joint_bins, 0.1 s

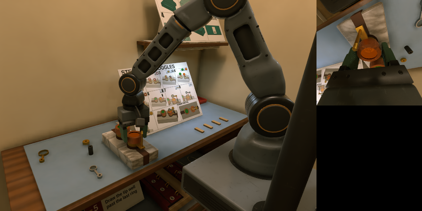R joints -34 23 118 0 40 45, 390 221 942, 0 0 -100, 20 98 0, 60. Torso joints 528. Base. Camera -129 553 1291, 71 -60 -36, -64 -77 3

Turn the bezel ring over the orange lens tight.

128 128 128 128 128 83 163 128 128 128 128
